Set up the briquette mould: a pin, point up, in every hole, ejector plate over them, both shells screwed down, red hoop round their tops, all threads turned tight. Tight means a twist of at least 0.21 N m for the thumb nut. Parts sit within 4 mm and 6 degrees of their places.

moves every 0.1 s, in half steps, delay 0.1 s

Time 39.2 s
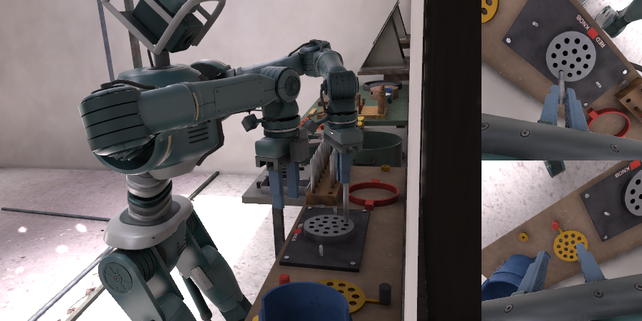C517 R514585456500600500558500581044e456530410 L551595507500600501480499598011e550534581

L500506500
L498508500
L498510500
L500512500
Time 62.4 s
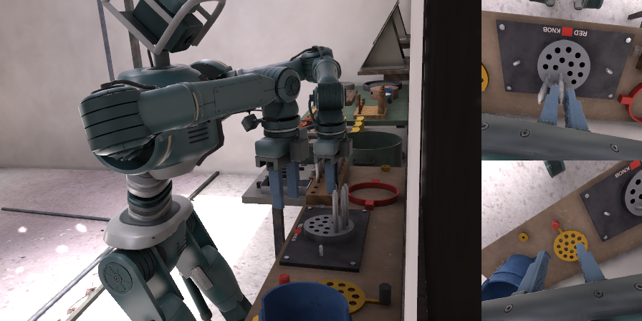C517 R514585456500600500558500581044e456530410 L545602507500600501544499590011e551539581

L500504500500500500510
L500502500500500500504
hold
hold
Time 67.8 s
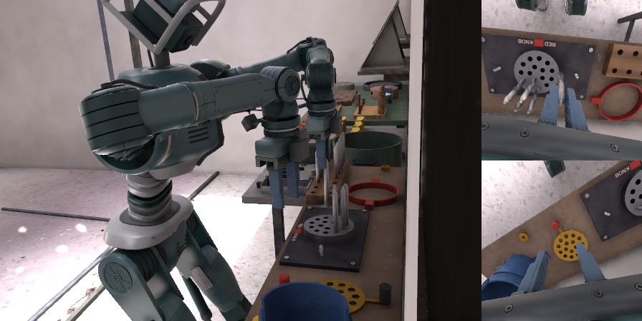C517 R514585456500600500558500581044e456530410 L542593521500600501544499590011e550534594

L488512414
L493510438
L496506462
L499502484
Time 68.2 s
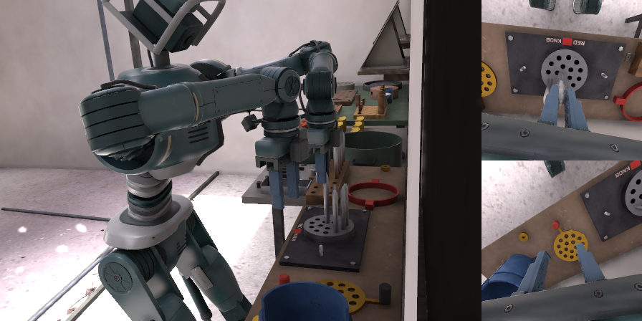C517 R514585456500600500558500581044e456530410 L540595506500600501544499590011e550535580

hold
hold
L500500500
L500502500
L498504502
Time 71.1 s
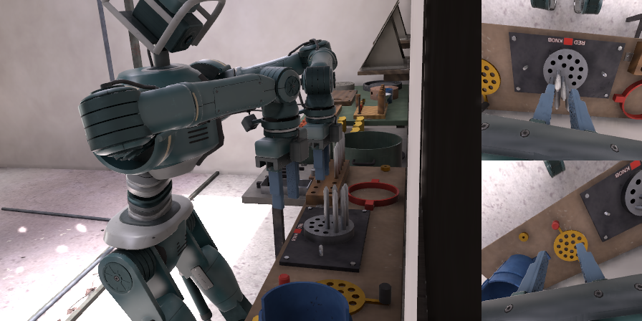C517 R514585456500600500559500581044e456530410 L540591512500600501545499589026e550533588

L510500604500510500500e494500604
L508502606500512500500e486506607
L510502606502512502500e479508609
L510502606502510502500
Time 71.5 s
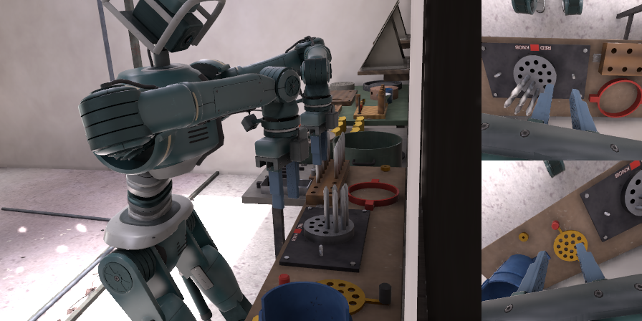C517 R514585456500600500558500581044e456530410 L542590535500600500552500585026e547534612

L511504608502510500500
L509502608502512500500
L508502606502512500500
L510502606502510500500
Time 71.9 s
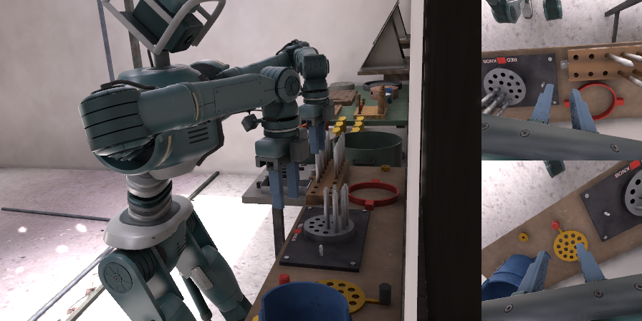C517 R514585456500600500558500581044e456530410 L544591558500600500559500581026e537539636

L510506604502510500500
L508520594502508500500
L507534580502506500500
L504544546
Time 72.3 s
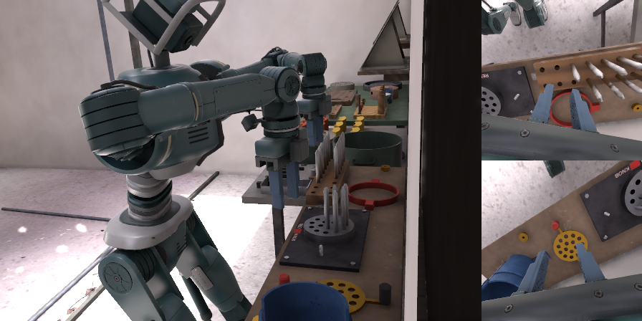C517 R514585456500600500558500581044e456530410 L546593578500600500564500577026e525544649

L501548514
L500540500e500502500
L500528500
L500514500500500500500
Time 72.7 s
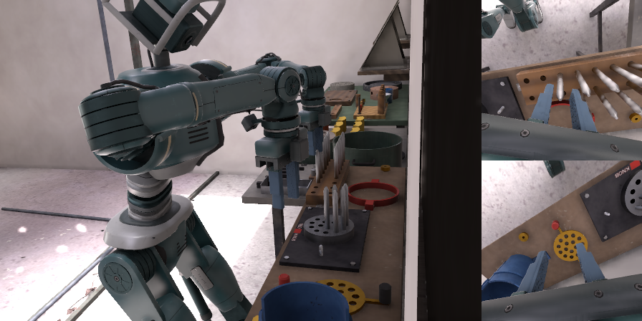C517 R514585456500600500559500581044e456530410 L546603584500600501565499576026e521547654

hold
hold
L500500498500500500474
hold
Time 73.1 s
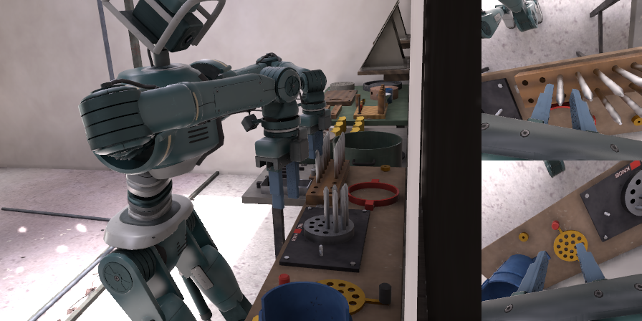C517 R514585456500600500558500581044e456530410 L546604583500600501565499576025e521548653

hold
hold
hold
hold
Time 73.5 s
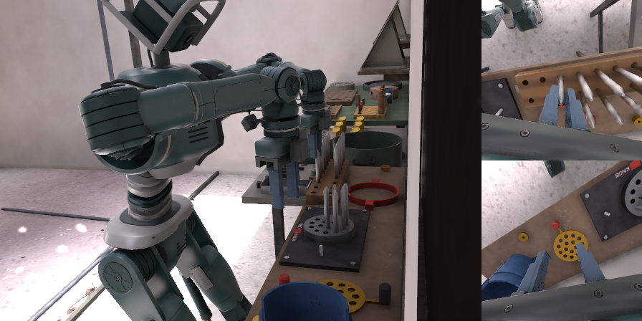C517 R514585456500600500558500581044e456530410 L546604583500600501565499576011e521548653

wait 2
L502484500
L502466500
L500450500
L502440494
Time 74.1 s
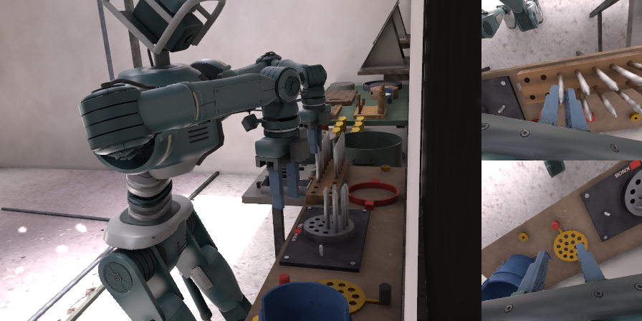C517 R514585456500600500558500581044e456530410 L546598583500600501565499576011e521546653

L506450464
L509468432
L514488407e569466429
L516500399
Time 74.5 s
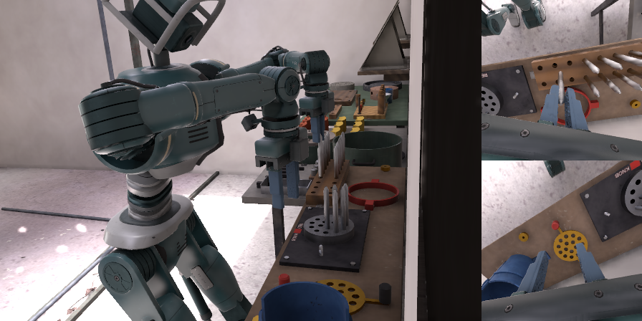C517 R514585456500600500559500581044e456530410 L549590570500600501565499576011e532540642

L514506397
L514508395
L514508395
L512506397
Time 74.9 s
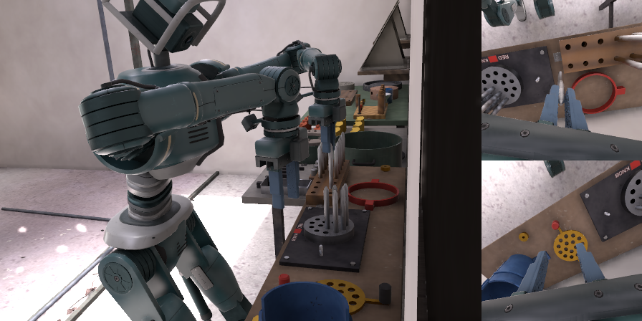C517 R514585456500600500558500581044e456530410 L552591547500600502565499576011e545537621

L512506397e530490407
L510508398
L500510402
L490512410
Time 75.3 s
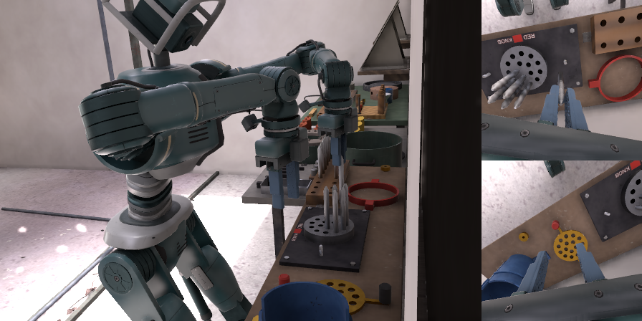C517 R514585456500600500558500581044e456530410 L553593525500600502565499576011e551536599

L487512432
L488508458
L493504480498500500500
hold
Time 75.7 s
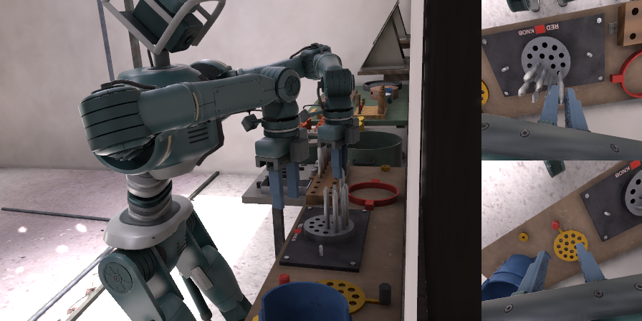C517 R514585456500600500558500581044e456530410 L551595514500600502565499576011e551537589

hold
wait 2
L502502500
L502504500
L502506500
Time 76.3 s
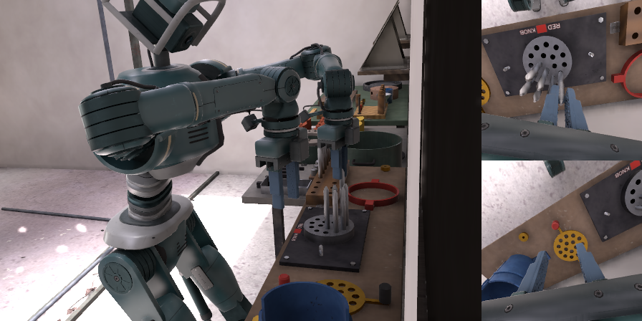C517 R514585456500600500558500581044e456530410 L551596514500600501565499576011e551538589

L500510500
L500512500
L498510500
L500510500
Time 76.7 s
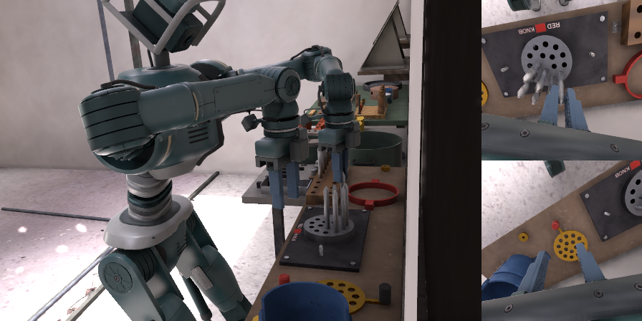C517 R514585456500600500559500581044e456530410 L551598514500600501565500576011e551539589

L500510500
L500510500
L500510500
L500512500
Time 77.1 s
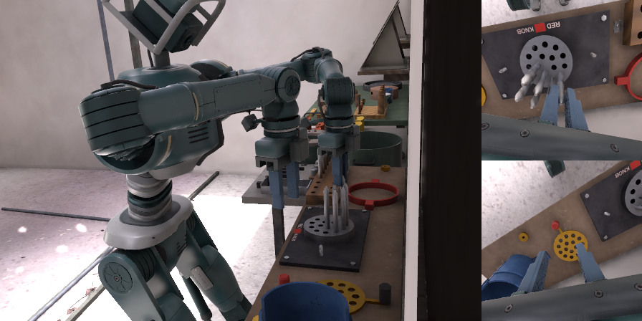C517 R514585456500600500559500581044e456530410 L551600514500600501565499576011e551540588

L500510500
L500506500
L500502500500500500510
L500502500500500500504
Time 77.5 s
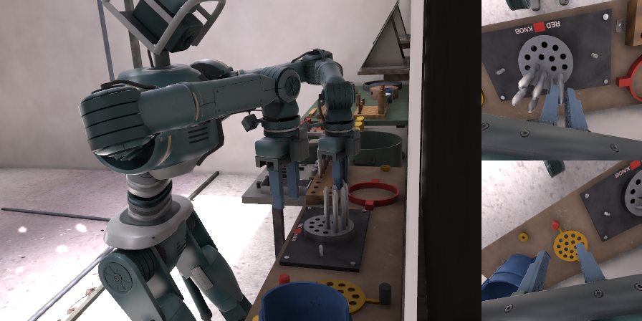C517 R514585456500600500558500581044e456530410 L551602514500600501565499576011e552541588

hold
hold
hold
hold
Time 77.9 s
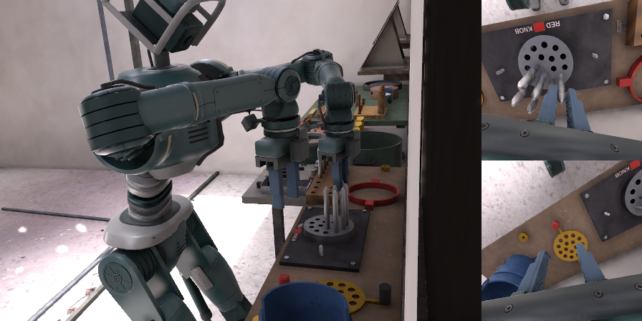C517 R514585456500600500558500581044e456530410 L551602514500600501565499576015e552541588

L500484500
L500468500
L500454500
L502448508500500500511e494468508
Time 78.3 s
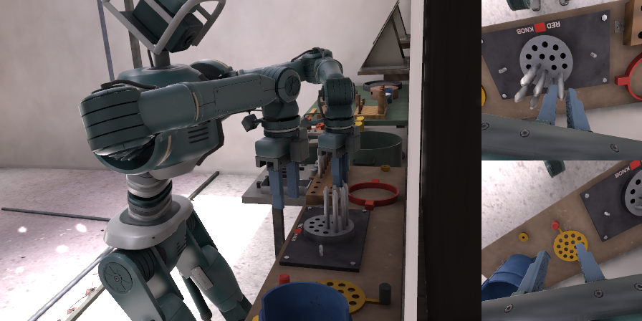C517 R514585456500600500558500581044e456530410 L551598514500600501565500576015e551538589

L506458538
L509476574
L512490596500498500500
L514498601
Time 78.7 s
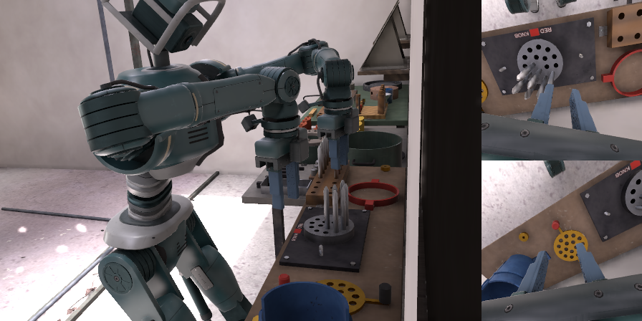C517 R514585456500600500558500581044e456530410 L552590522500600501565500576026e550535597

L514502601500498500500
L514502601
L512502604502498500500e464506592
L512502602502496500500e458506588
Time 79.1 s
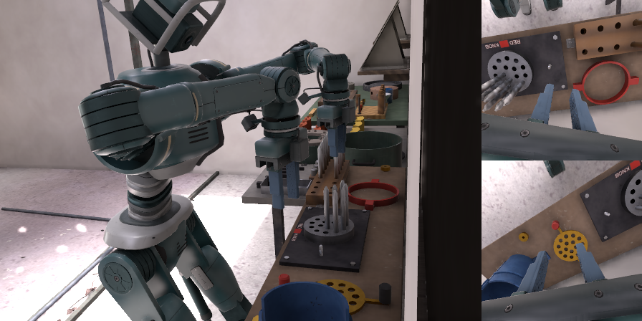C517 R514585456500600500558500581044e456530410 L556590548500600500564500577026e543538624

L514502601e453514582
L514502603502498500500e447518580
L514502603502498500500e443516574
L512504600
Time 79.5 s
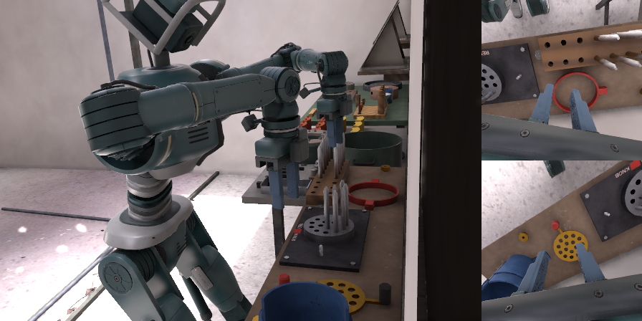C517 R514585456500600500558500581044e456530410 L559591571500600500562499578026e532541643

L510520592502498502500
L509536576
L506546542
L503548512
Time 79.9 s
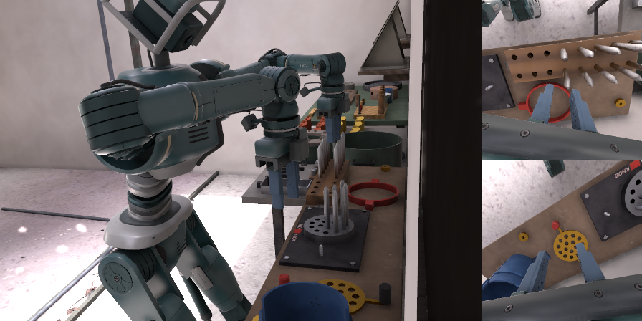C517 R514585456500600500558500581044e456530410 L561595588500600500562500579026e523545652

L500538500
L500528500
L500514500
hold
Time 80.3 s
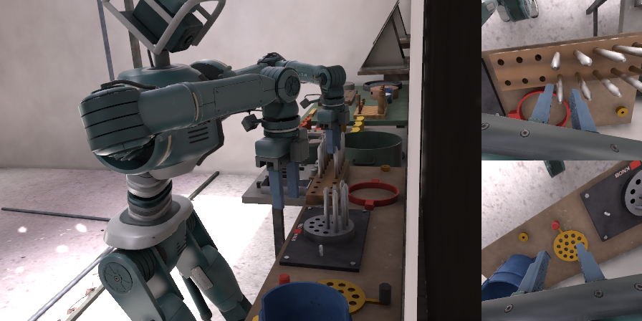C517 R514585456500600500559500581044e456530410 L561604589500600501562499579026e522548653

hold
L500498498500500500474
hold
L500500500
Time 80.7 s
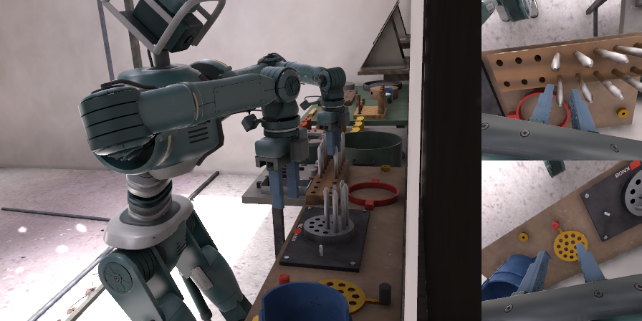C517 R514585456500600500558500581044e456530410 L561604589500600501562499579021e522548653

hold
hold
hold
L502484500
L502468500
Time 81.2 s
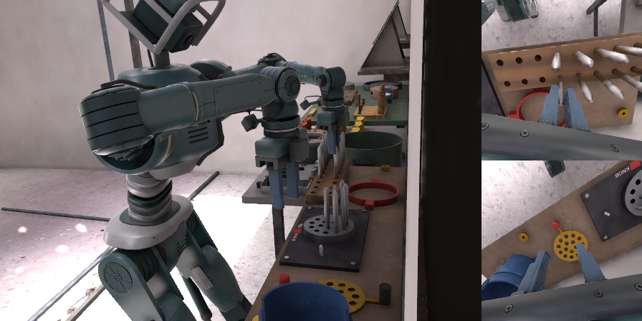C517 R514585456500600500558500581044e456530410 L561604589499600501562500579011e522548653

L500450500
L500442494
L495450466
L489466434e539476466
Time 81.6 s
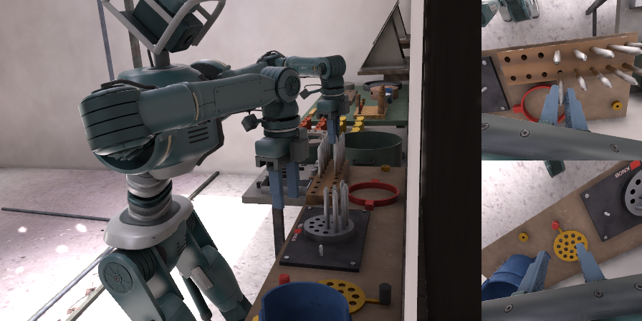C517 R514585456500600500558500581044e456530410 L561593588500600501562500579011e524545651

L484484413500502500500e550470450
L482500405
L482506401498502500500
L482504401
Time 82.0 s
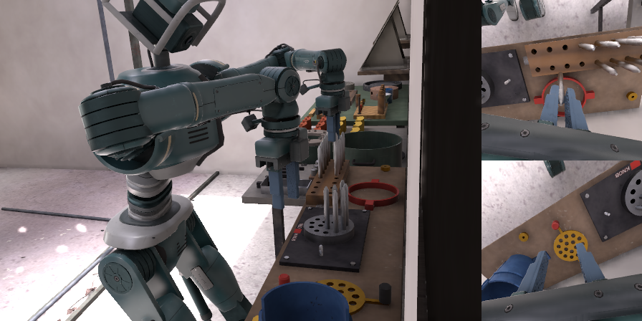C517 R514585456500600500559500581044e456530410 L558590571500600502562499578011e533540641

L482504401498502500500
L482504401498504500500
L482506403e536484414
L482506403500502498500
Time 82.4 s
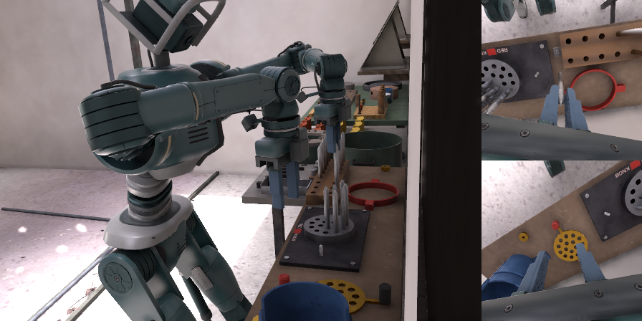C517 R514585456500600500558500581044e456530410 L554591549499600501564500577011e544538623

L482504403500502498500
L480506405498502500500
L478508407498502500500
L478510417
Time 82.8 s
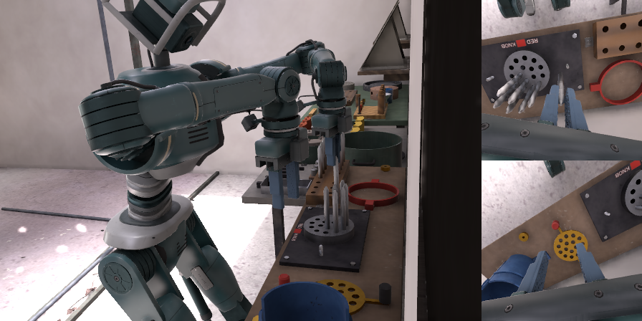C517 R514585456500600500558500581044e456530410 L549593525500600501565499576011e551536597

L481510439
L486508461
L493504482
hold
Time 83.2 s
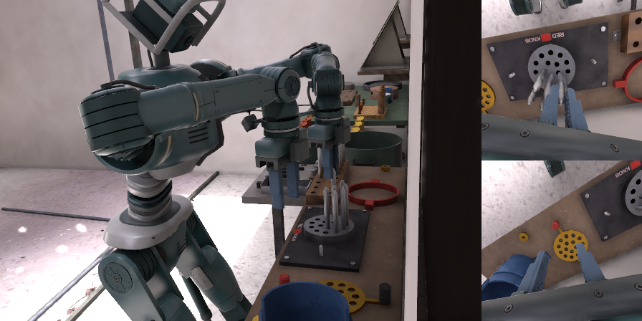C517 R514585456500600500558500581044e456530410 L545595513500600501565499576011e551537587

hold
hold
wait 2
L500502502
L498506502
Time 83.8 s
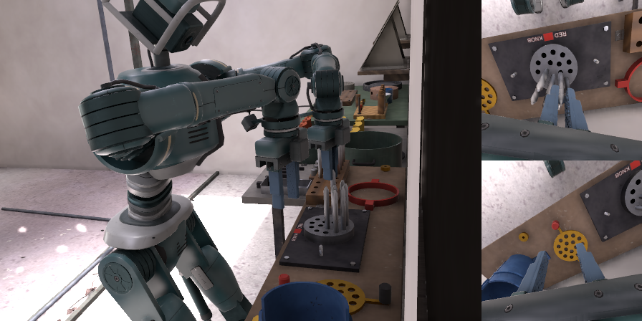C517 R514585456500600500558500581044e456530410 L545595513500600501565499576011e551537587

L498510502
L500510500e500498500
L500510500
L500510500
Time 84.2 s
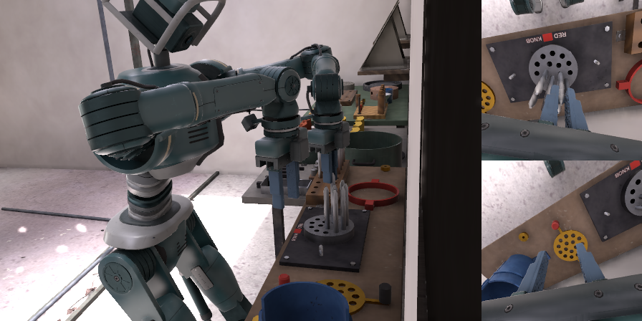C517 R514585456500600500558500581044e456530410 L545597513500600501565499576011e551538587

L500512500
L500510500
L500510500
L500510500
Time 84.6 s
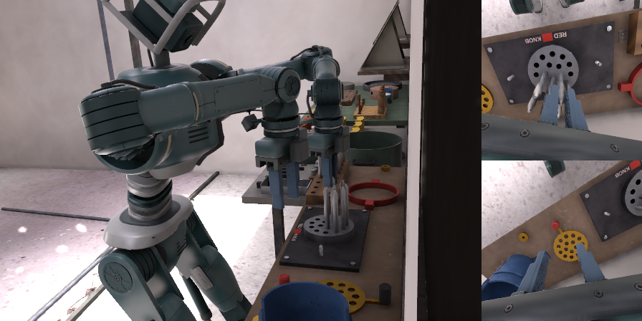C517 R514585456500600500558500581044e456530410 L545600513500600501565499576011e551539587

L500510500
L500508500
L500506500500500500510
L500504500500500500504
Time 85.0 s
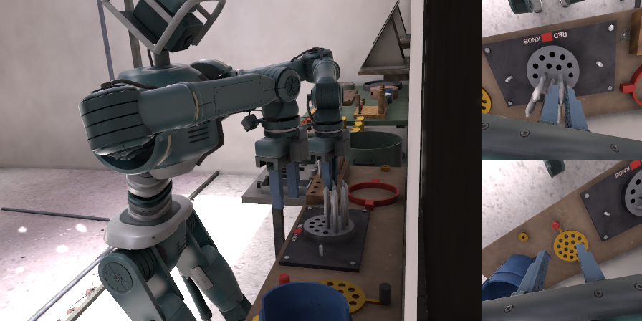C517 R514585456500600500558500581044e456530410 L545602513500600501565499576011e551540587

hold
hold
hold
hold
